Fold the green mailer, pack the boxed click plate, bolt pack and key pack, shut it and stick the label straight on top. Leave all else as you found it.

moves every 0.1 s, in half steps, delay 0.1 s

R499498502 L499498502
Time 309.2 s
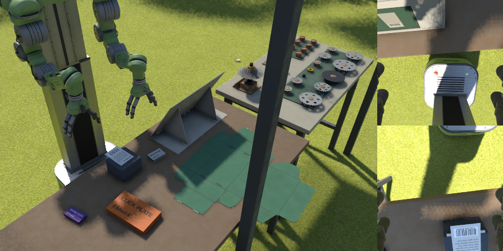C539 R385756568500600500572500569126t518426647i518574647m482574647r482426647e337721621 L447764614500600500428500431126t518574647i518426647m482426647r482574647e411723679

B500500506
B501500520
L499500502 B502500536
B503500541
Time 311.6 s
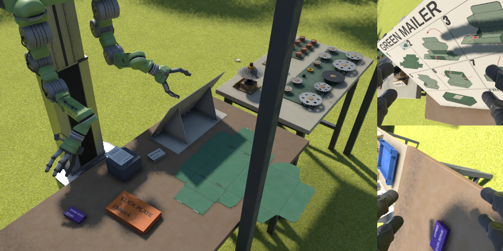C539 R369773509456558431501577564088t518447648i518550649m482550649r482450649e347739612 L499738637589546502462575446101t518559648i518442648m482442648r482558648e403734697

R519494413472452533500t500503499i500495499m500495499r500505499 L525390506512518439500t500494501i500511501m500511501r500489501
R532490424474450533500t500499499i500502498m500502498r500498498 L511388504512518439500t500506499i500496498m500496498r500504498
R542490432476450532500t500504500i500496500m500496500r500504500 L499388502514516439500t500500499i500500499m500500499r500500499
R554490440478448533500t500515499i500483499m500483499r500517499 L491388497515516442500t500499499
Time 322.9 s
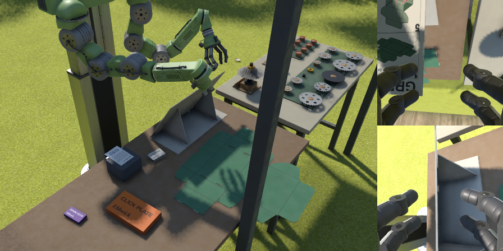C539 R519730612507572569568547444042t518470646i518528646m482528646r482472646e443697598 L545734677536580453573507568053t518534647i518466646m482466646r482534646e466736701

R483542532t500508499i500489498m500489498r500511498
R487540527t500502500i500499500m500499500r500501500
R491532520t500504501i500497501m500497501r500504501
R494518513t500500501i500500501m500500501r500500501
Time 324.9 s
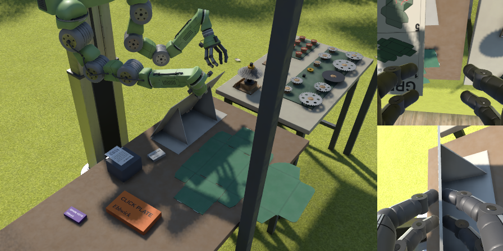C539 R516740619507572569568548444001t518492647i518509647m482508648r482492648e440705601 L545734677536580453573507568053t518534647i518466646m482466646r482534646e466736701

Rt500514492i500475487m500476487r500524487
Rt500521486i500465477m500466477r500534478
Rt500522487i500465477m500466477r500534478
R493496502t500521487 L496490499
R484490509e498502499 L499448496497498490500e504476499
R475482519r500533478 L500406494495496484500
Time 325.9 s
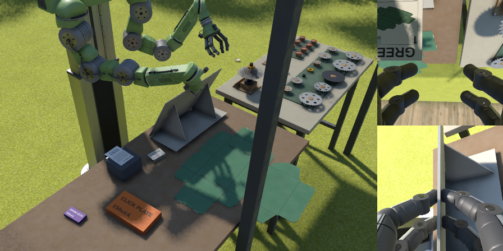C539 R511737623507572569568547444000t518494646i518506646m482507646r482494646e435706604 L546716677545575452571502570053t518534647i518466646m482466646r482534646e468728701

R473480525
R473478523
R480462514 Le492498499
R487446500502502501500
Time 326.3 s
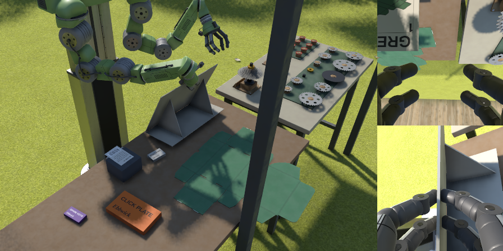C539 R506733629507572569568547444000t518494646i518506646m482507646r482494646e429705608 L546714677546574452571502570053t518534647i518466646m482466646r482534646e469727701

R487444468502512501500
R481454432500524500500e476488477
R471462404500534500500
R466466387500540500500
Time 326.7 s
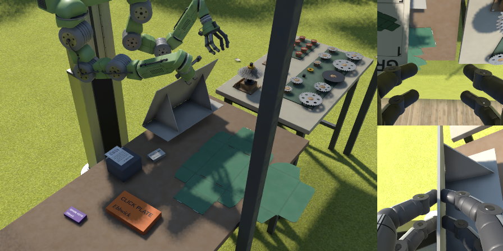C539 R503723620515572568561547436000t518494646i518506646m482507646r482494646e424702604 L546714677546574452571502570053t518534647i518466646m482466646r482534646e469727701

R466464383502542501500e461494466
R466464383501542503500e468500464
R469462386499540502500e477500461 Le494496498
R469462386499538502500e481498462
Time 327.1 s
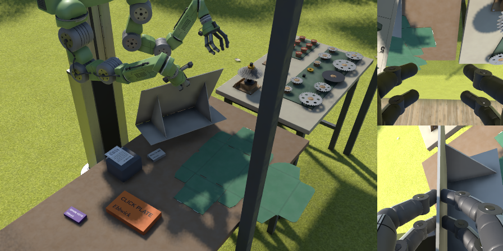C539 R498717599532571562542548423000t518493646i518506646m482507646r482494646e418702598 L546714677546574452571502570053t518534647i518466646m482466646r482534646e469727701

R469460386500538500500e482490460
R471462393500536500500e483486463
R481474432500524500500e491488476
R491488476e499494491
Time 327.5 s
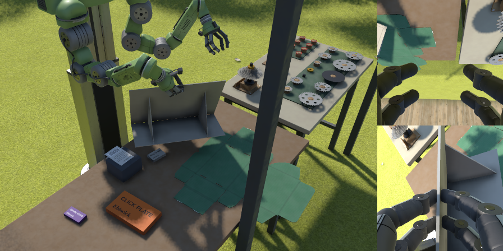C539 R493709575548572551519548414000t518493646i518506646m482507646r482494646e413700590 L546714677546574452571502570053t518534647i518466646m482466646r482534646e468726701

R498498499e503498499
Re502498501
hold
hold
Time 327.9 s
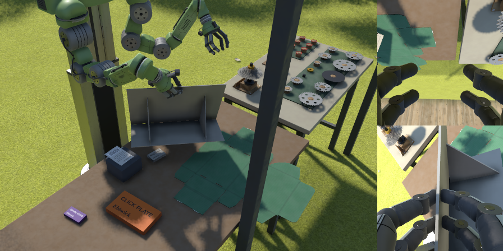C539 R492708572550572549516548414000t518493646i518506646m482506646r482494646e413699589 L546714677546574452571502570053t518534647i518466646m482466646r482534646e468726701

B501496500
B504489500
B506480500
B509472500
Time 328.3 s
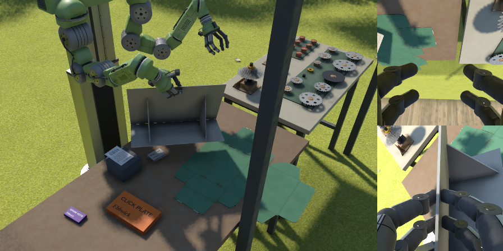C539 R492708571549572549516548413000t518493646i518506646m482506646r482494646e412699588 L546714676546574451571502570053t518534647i518466646m482466646r482534646e467726700

L492496491501500498500 B511465500
B514457500
B515451499
Rt500523486i500469479m500467478 B517445499
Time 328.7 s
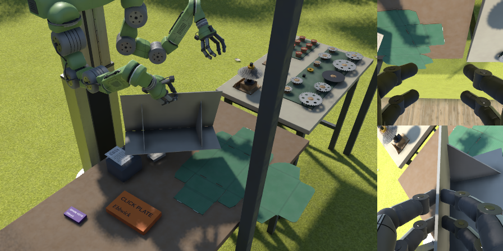C539 R486708557549572549516548414000t518493646i518506646m482506646r482494646e407699574 L540714662546574451571502570053t518534647i518466646m482466646r482534646e461726686

B519441500
B520436500
B521433500
B522430499
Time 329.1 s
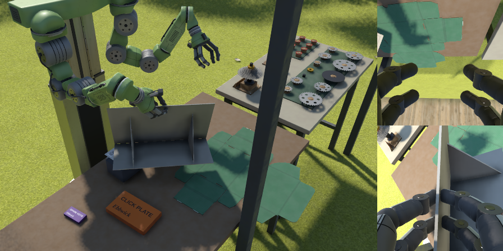C539 R476708534549572549516548414000t518493646i518506646m482506646r482494646e397699551 L530714639546574451571502570053t518534647i518466646m482466646r482534646e452726663

B522429500
B522429500
B522429500
B522431499
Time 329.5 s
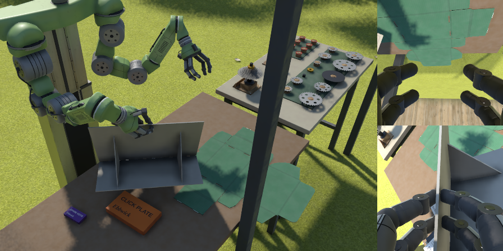C539 R463708501550572549516548414000t518493646i518506646m482506646r482494646e382699516 L517714607546574451571502570053t518534647i518466646m482466646r482534646e437726628

B521433499
B520437499
B518441500
B517446500
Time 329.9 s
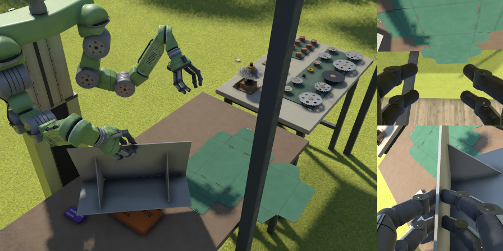C539 R452708474550572549516548414000t518493646i518506646m482506646r482494646e371699490 L506714580546574451571501570053t518534647i518466646m482466646r482534646e426726602

B515453500
B513459500
B510466500
B508474500
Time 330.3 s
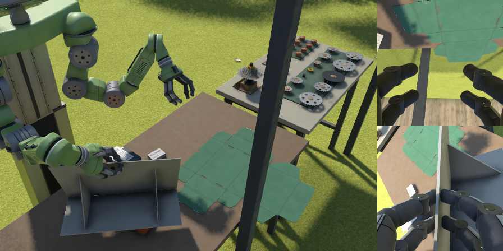C539 R444708456550572549516548414000t518493646i518506646m482506646r482494646e364699473 L498714561546574452571501570053t518534647i518466646m482466646r482534646e419726585

B506482499
B503490500
Ri500469480
hold
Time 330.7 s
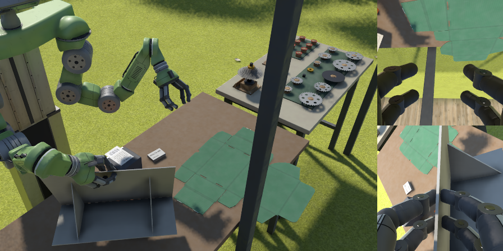C539 R441708449550572549516548414000t518493646i518506646m482506646r482494646e362699468 L495714555546574452571501570053t518534647i518466646m482466646r482534646e417726580

L500500506
hold
hold
hold
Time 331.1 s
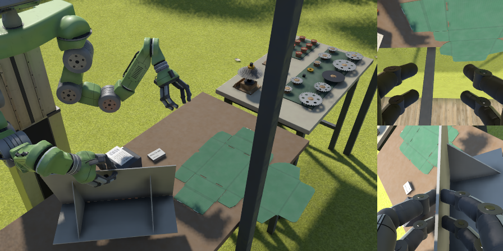C539 R441708451550572549516548413000t518493646i518506646m482506646r482494646e362699468 L496714556546574451571502570053t518534647i518466646m482466646r482534646e417726580

hold
hold
hold
R482518460500506500500
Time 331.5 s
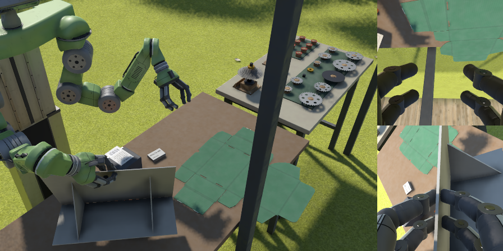C539 R441708450550572549515548414000t518493646i518506646m482506646r482494646e362699468 L496714555546574451571502570053t518534647i518466646m482466646r482534646e417726580

R467538415500512500500
R459552389500516500500
R460550387500516500500
R461550392500516500500e489524450 Le502498501
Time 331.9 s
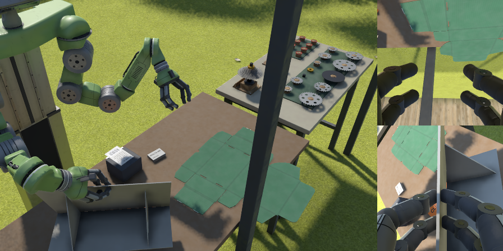C539 R437714436553572545510548413000t518493646i518506646m482507646r482494646e360701463 L496714556546574451571502570053t518534647i518466646m482466646r482534646e417726580

R464550401500514500500
R474548432498510499500
R486544466498506499500
R494544487
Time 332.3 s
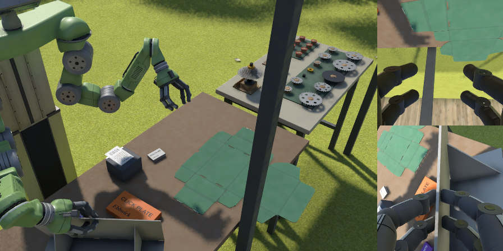C539 R430727416557572540502548412000t518493646i518506646m482506646r482494646e357707454 L496714555546574451571502570053t518534647i518466646m482466646r482534646e417726580

R497540490
R496530480
R495522465
R494516460t500524485i500470481
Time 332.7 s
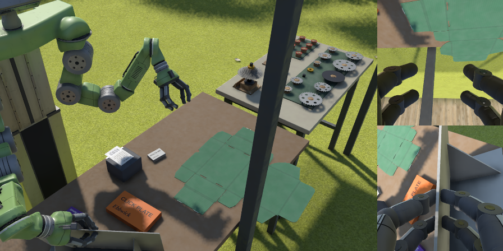C539 R430734413557572540501548412000t518493646i518506646m482506646r482494646e357710453 L496714556546574451571502570053t518534647i518466646m482466646r482534646e417726580

R495514465
R496512469
R496512473
R498510476
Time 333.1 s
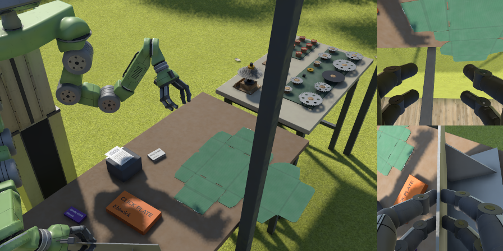C539 R429738404557572540501548412000t518494646i518506646m482506646r482494646e358708446 L495714555546574451571502570053t518534647i518466646m482466646r482534646e417726580

R497510478
R497506484
R497502495
hold
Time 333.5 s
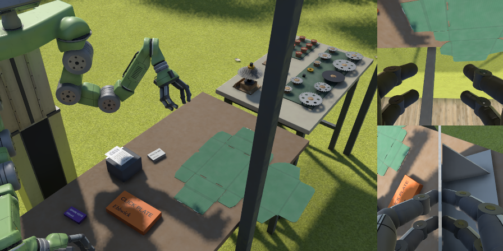C539 R429740400557572540501548412000t518494645i518507646m482506646r482494646e359707443 L496714555546574451571502570053t518534647i518466646m482466646r482534646e417726580

hold
Rt500517490i500475486m500474485r500526485
Rt500506497i500491496m500490496r500509496
R499500502t500499500i500501500m500501500r500499500
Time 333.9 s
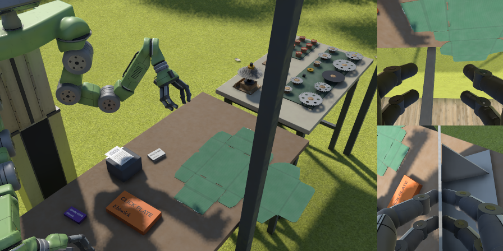C539 R429740400557572540501548412000t518494645i518507646m482506646r482494646e359707443 L495714555546574451571502570053t518534647i518466646m482466646r482534646e417726580

Rt500499500i500501500r500499500
Rt500499500i500501500m500501500r500499500
Rt500498500i500501500m500501500r500498500
Rt500494500i500505500m500506500r500493500
Rt500488500i500513499m500513499r500488499
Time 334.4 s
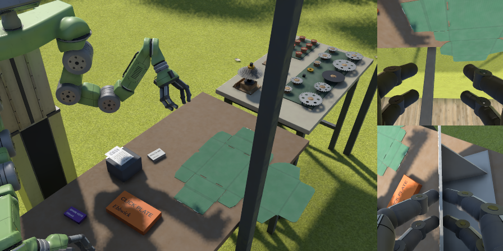C539 R429740400557572540501548412002t518492646i518510647m482509647r482491647e359707443 L495714555546574451571502570053t518534647i518466646m482466646r482534646e417726580

Rt500483501i500518499m500518499r500484500
Rt500488501i500513500m500513500
hold
Rt500498500i500501500
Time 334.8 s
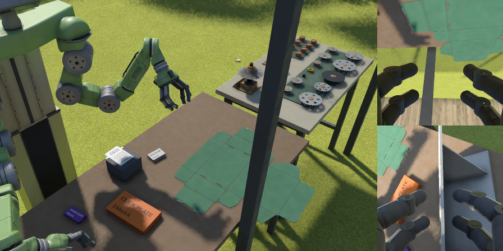C539 R429740400557572540501548412033t518476646i518525646m482525646r482477647e359707443 L495714555546574451571502570053t518534647i518466646m482466646r482534646e417726580

R497496501
R495482496
R489464488
R484442480
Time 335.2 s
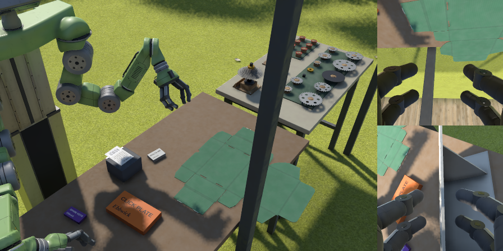C539 R429738399557572540501548412036t518474646i518526646m482527647r482474647e359707443 L496714555546574451571502570053t518534647i518466646m482466646r482534646e417726580

R480428477
R480420477e498444476
R483424488496498501500t500498500i500502500m500501500r500498500e498452487
R497446541484486499500e501490528
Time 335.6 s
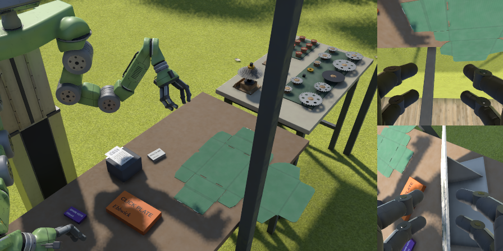C539 R425722394557572539501547412037t518473646i518526646m482527647r482474647e358694438 L495714555546574451571502570053t518534647i518466646m482466646r482534646e417726580

R512474597472476497500t500498500i500503500m500502500r500497500e503530571
R511516624468472495500e496566594
R501546621470474494500t500498500i500502500m500502500r500498500
R490574611475474494500m500502500
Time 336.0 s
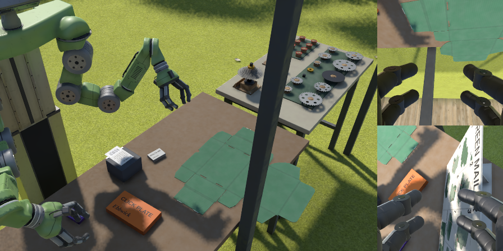C539 R426722412554578533515529406042t518471647i518529646m482528647r482471647e358701450 L496714556546574451571502570053t518534647i518466646m482466646r482534646e417726580

R484582596477476492500
R486558561487484496500
R494524525
hold
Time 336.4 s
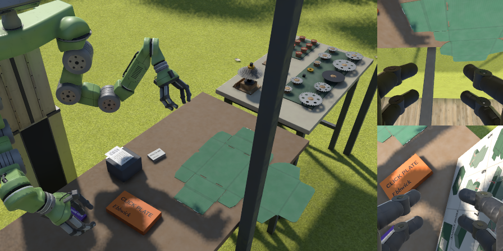C539 R424734427553580529528515405044t518470647i518530646m482530647r482470647e352717467 L495714556546574451571502570053t518534647i518466646m482466646r482534646e417726580

hold
hold
hold
hold
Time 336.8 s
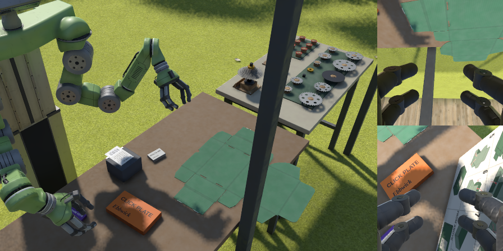C539 R424735427553580529529516406044t518470647i518530646m482530647r482470647e352717467 L496714555546574451571502570053t518534647i518466646m482466646r482534646e417726580

R499498504
hold
hold
hold
B500502500
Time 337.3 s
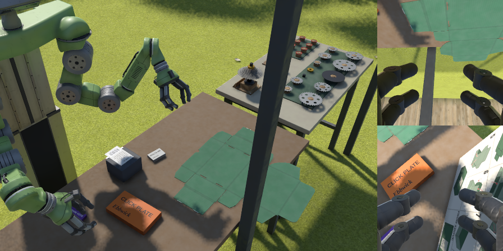C539 R424735428553580529529516406044t518470647i518530646m482530647r482470647e352717467 L496714555546574451571502570053t518534647i518466646m482466646r482534646e417726580

B499507500
B498515500
B497524500
B496532500
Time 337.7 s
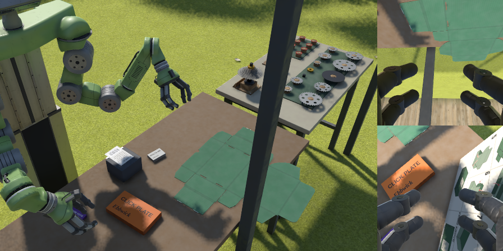C539 R426735430553580530529516406044t518470647i518530646m482530647r482470647e355717472 L497713558547574452571501570053t518534647i518466646m482466646r482534646e420726585

B495539500
B494546499
B493552499
B493557499
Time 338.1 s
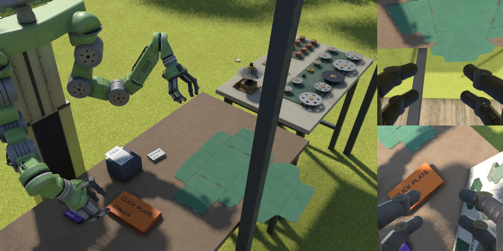C539 R435735445553580529529516406044t518470647i518530646m482530647r482470647e365717488 L507714573546574451571501570053t518534647i518466646m482466646r482534646e430726600

B492561500
B492565500
B491567500
R501498504 B491568500
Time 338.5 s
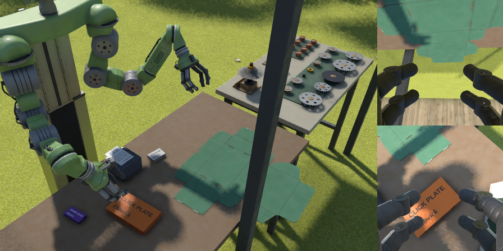C539 R447735464553580530529516406044t518470647i518530646m482530647r482470647e376717504 L519714591546574451571501570053t518534647i518466646m482466646r482534646e441726616

B491569500
B491568499
B492567499
B492564499
